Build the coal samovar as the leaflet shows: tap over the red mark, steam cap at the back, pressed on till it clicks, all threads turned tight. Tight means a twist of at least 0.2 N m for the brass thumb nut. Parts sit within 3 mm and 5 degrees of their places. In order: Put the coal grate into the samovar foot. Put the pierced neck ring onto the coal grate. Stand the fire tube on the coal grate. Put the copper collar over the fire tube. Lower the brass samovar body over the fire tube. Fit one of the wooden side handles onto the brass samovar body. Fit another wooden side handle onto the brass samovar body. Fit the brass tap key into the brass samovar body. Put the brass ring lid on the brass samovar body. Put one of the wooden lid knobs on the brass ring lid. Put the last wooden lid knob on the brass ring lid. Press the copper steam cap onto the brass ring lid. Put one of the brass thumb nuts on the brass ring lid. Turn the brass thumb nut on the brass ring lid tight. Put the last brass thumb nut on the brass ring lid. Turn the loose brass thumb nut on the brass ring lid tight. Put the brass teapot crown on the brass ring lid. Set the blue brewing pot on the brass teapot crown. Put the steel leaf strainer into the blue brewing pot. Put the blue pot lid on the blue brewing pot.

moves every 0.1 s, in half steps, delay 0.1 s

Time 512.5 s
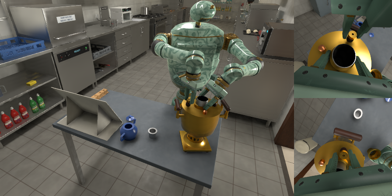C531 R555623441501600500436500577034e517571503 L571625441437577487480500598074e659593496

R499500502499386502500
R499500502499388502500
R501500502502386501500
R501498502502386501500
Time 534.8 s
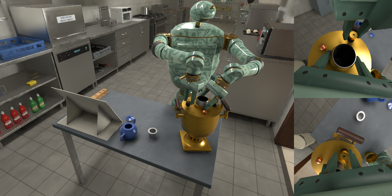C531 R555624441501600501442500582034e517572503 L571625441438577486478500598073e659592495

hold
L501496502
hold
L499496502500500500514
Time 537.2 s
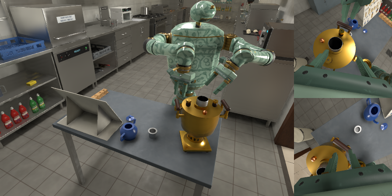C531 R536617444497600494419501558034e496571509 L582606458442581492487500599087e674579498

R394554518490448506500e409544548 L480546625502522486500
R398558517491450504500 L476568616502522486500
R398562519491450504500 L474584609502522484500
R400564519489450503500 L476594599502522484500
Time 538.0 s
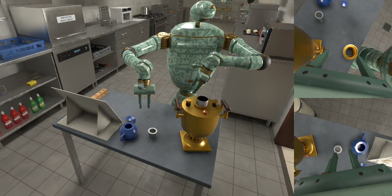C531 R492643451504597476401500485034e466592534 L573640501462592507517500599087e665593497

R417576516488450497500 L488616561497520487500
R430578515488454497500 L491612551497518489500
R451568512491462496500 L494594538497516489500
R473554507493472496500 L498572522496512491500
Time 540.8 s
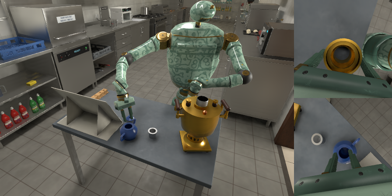C531 R473665455519594472418500443034e464601541 L571684514476597510535499594105e654616503

L500500500500500500490
L500494500498500499490
L500472500498498499500
L499440498500496500500
L500408494502494501500
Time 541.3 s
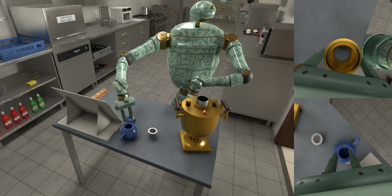C531 R473666455519594472418500443034e464601541 L571678514476597508534500594105e654612502

L499384487500490500500
L498372477500488500500
L498372468502488501500
L497374458502488501500
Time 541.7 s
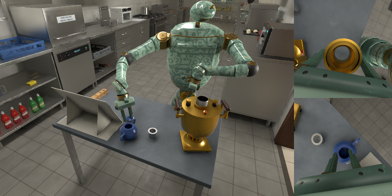C531 R473665455519594472418500443034e464601541 L571652510475597507526500597105e655595496

L497376450500488500500
L497378439500488500500
L497384433500488500500
L497388425500488500500
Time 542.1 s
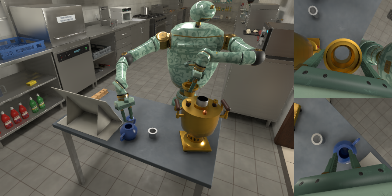C531 R473665455519594472418500443034e464601541 L570627497475597505518499598105e656576494

L496394420498488499500
L496398414498488499500
L495404408499488502500
L494414403499486502500
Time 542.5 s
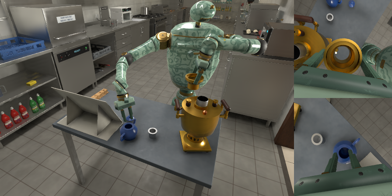C531 R473665455519594472418500443034e464601541 L569605479474597503509499600105e652563495

L498432404498488499500
L499470425498490499500
L498504452498492499500
L500512477
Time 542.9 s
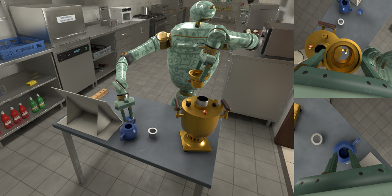C531 R473666455519594472418500443034e464601541 L568597464474597502502499600105e645560496

hold
L500500500
hold
hold
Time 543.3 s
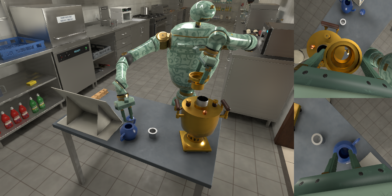C531 R473665455519594472418500443034e464601541 L568598462474597501501499600105e644561496

hold
L501498502
L503500488
L507502465
L508504444
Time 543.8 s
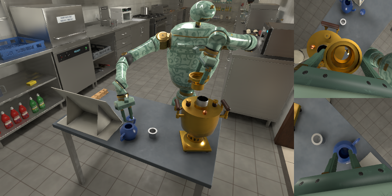C531 R473665455519594472418500443034e464601541 L569598460474597501501499600105e642562496

L510506430498500501500
L512506431
L511504441
L509506459
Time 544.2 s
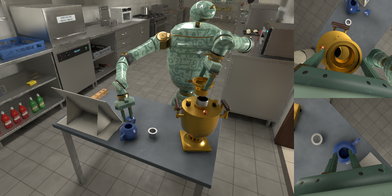C531 R473666455519594472418500443034e464601541 L571600447474596501502499600105e634564496

L505508483
L501508496
hold
hold
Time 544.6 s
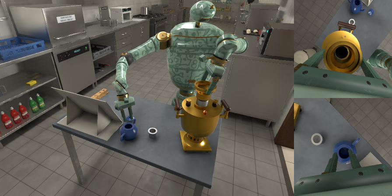C531 R473665455519594472418500443034e464601541 L572602441474596500501500600105e629565497

hold
hold
hold
L501496504
hold
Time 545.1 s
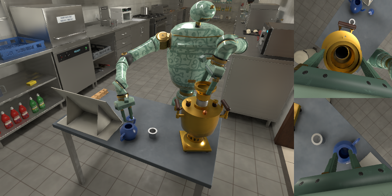C531 R473666455519594472418500443034e464601541 L571602441474596500501500600105e629565497

hold
hold
L499498498501500498500
L497502495
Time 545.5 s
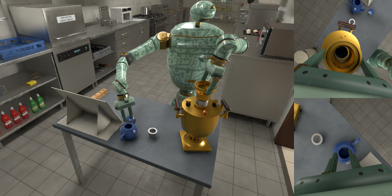C531 R473666455519594472418500443034e464601541 L572602441474597500501500600105e628565498

L497510497
L500516500
L504510501
L502502501
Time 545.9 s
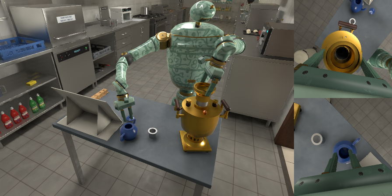C531 R473666455519594472418500443034e464601541 L571605441475597500501500600105e627566498

hold
hold
L499512502
L499528502
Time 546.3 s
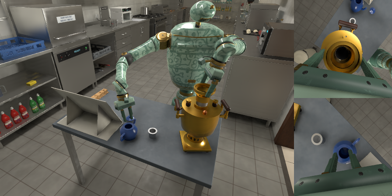C531 R473666455519594472418500443034e464601541 L571605441475597500501500600105e627567498

L502530501
L502522501
L499510502
L499502502
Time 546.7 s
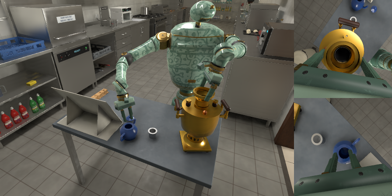C531 R473666455519594472418500443034e464601541 L571611440474597500501500600106e629570497

hold
hold
L499502502500500500510
hold
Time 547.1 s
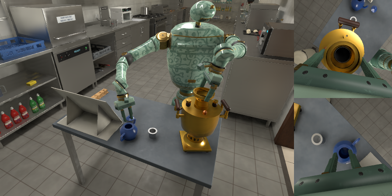C531 R473665455519594472418500443034e464601541 L571611441475597501501500600109e629570497

hold
hold
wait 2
R499498502500500500540
R499498502500500500540
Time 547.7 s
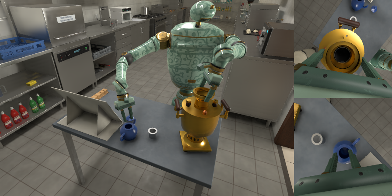C531 R473665455519594472418500443052e464601541 L571611441475597501501500600110e629570497

R502498501500500500538
hold
hold
hold
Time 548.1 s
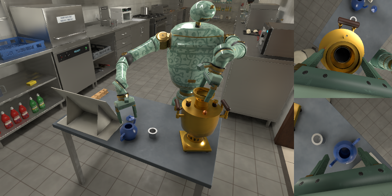C531 R473665455519594472418500443090e464601541 L571611441475597501501500600110e629570497

R499514502 L500486500
R500540500 L502462501
R500558500 L508442502
R500558500 L520430503499500496500
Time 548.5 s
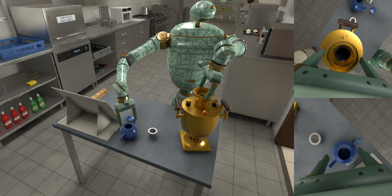C531 R473673455520594472418500443090e466604540 L571604441474597500501500600110e627566498

R500540500 L546434508500502494500
R501518502 L581452513500504492500
L610474514500504492500e620486484
R502498501 L622492517501504490500e626492494
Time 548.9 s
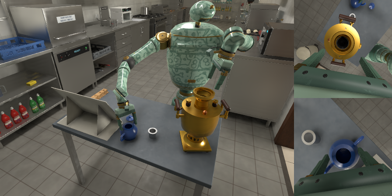C531 R473678455520594472418500443090e467607539 L587594443480598500503501600110e643561496

L623502520501504490500e616498499
L623510520501504490500
L625516520503504490500
L625520520503504488500
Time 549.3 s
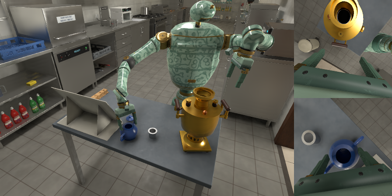C531 R473678455520594472418500443090e468607539 L613595447487599500506501600110e667562498

L624520518501504488500
L623522520501504490500
L621522519501504490500
L617522518501502490500
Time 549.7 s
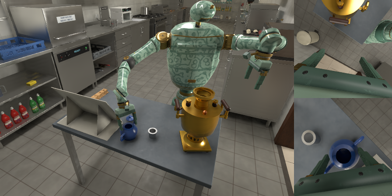C531 R473678455520594472418500443090e468607539 L639600451494600499509501600110e686565504

L601522516503502490500
L579518514502502492500
L549510509502502494500
L522504504
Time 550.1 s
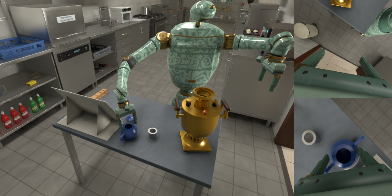C531 R473678455519594472418500443090e468607539 L656603453499600500510500599110e696567510

hold
hold
hold
R499498502500500500460 L501498502
R499498502500500500460
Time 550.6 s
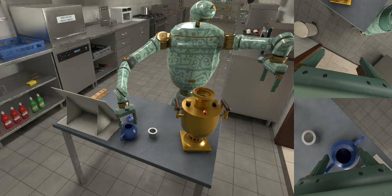C531 R473678455519594472418500443090e468607539 L656604453500600500510500599110e696567510

R500498500500500500460
R502502501500500500490
R502490501500500500490
R502470501500502500490
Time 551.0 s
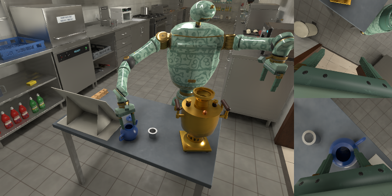C531 R473678455519594472418500443066e468606539 L656604453500600500510500599110e696567510

R507442498498510499500
R519418499498518499500e473460516
R533406500498524499500e474454512
R546400500500526500500
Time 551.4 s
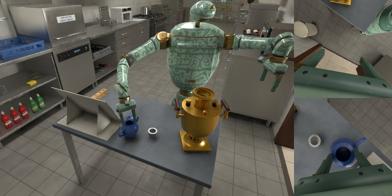C531 R475668454517594471414500449066e464601541 L656604453500600500510500599110e696567510

R556400498500528500500
R563402498499528498500
R565402496499528498500
R565404496500530500500
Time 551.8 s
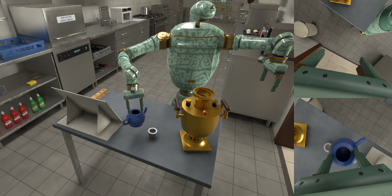C531 R488645454510594467404500471066e462591541 L656604453500600500510500599110e696567510

R569406497500530500500
R571406498498528499500
R573406498499528498500
R573408498501528498500
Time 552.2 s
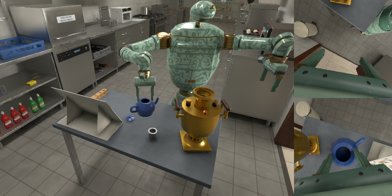C531 R502625454502594466400500493066e466583533 L656604453500600500510500599110e696567510

R573410498500530500500
R575410499498530499500
R577410499498528499500
R577412499500528500500
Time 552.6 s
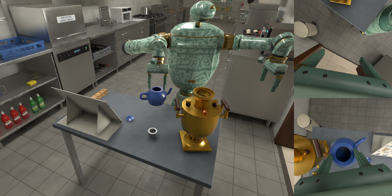C531 R517607453495594466401500515066e475571523 L656604453500600500510500599110e696567510

R579412500498530499500
R581414500498530499500
R579422500498528499500
R576430501498524499500
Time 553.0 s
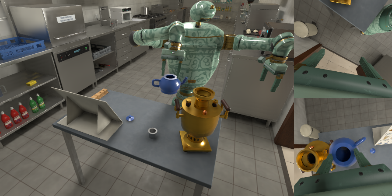C531 R534589453488594469407500537066e490554516 L656604453500600500510500599110e696567510

R566452501498520499500
R549482501498516499500
R531500502498512499500
hold
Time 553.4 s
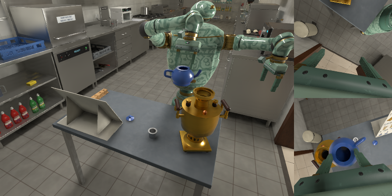C531 R547582453483594470413500550066e501547513 L657604453500600500510500599110e696567510

R501498502500500500500
hold
hold
R531500485500496500500
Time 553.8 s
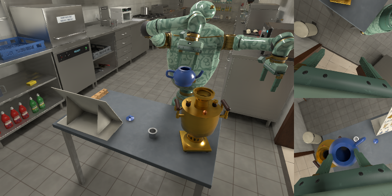C531 R547583453483594470414500551066e502547513 L656604453500600500510500599110e696567510

R564504469502490501500
R582506462502486501500
R585506460500486500500
R578506463500488500500
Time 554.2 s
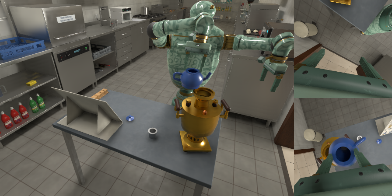C531 R561584446485595471410499544066e518549508 L657604453500600500510500599110e696567510

R568506470500488500500
R542508482
R514508493
hold
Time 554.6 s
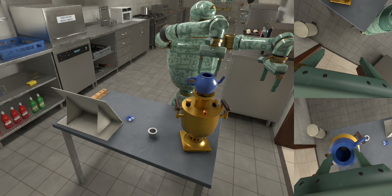C531 R572586441487595471408499539066e529552506 L657604453500600500510500599110e696567510

R497500503
hold
hold
R502496501498500499500
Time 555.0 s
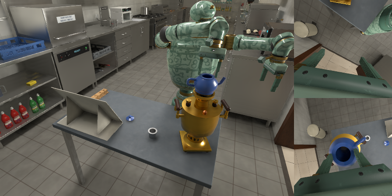C531 R572587441487595470408499539066e529552506 L656604453500600500510500599110e696567510

R500500500
R499508502
R499512502
R501508502
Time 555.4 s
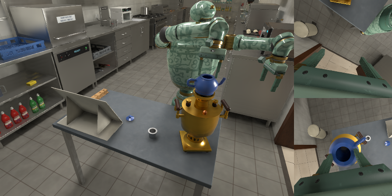C531 R572589441487594470408500539066e528553506 L656604453500600500510500599110e696567510

hold
hold
R499496502
R499498502
R499502502
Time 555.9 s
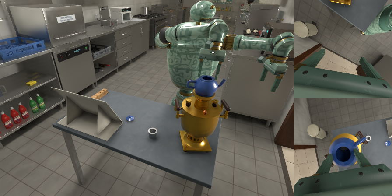C531 R572590440487594470408500539066e528554506 L656604453500600500510500599110e696567510

R499506502
R498506501
hold
hold
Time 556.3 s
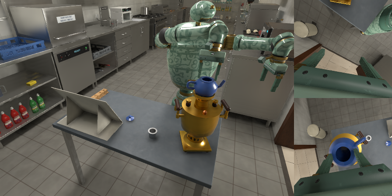C531 R572591440488594469408500539066e527554505 L656604453500600500510500599110e696567510

hold
R499500502500498500519
hold
hold
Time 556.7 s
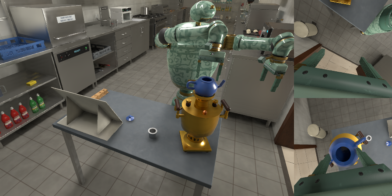C531 R572591440488594469407500538085e527554505 L656604453500600500510500599110e696567510

hold
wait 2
R499474504
R496446509499496502500
R482430530499488502500
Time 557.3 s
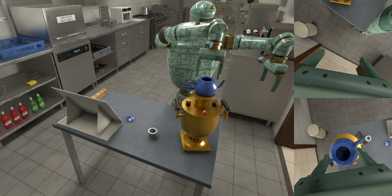C531 R572586441488594469407500537085e527552506 L656604453500600500510500599110e696567510

R461430554500482500500
R434458570500480500500
R415494573500478500500
R407534563502478501500e368536530
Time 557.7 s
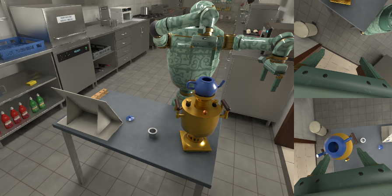C531 R559577454492594466403500523085e507547512 L656604453500600500510500599110e696567510

R406564550502478501500
R413586533504478501500 L500500500
R420596520504478501500
R427604512502478501500
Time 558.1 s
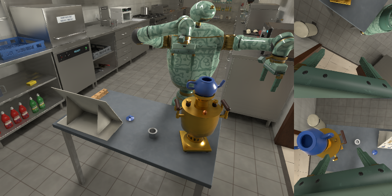C531 R541594461498594466400500506085e484562518 L656604453500600500510500599110e696567510

R431608503500478500500
R437612496502478501500
R442612493502476501500e459590539
R447614490500476500500
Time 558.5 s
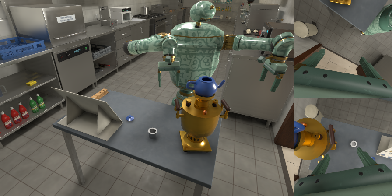C531 R527617461504594467401500489085e472581525 L656604453500600500510500599110e696567510

R450616487500478500500
R454616486500478500500
R459616483498478499500
R463620482498478499500
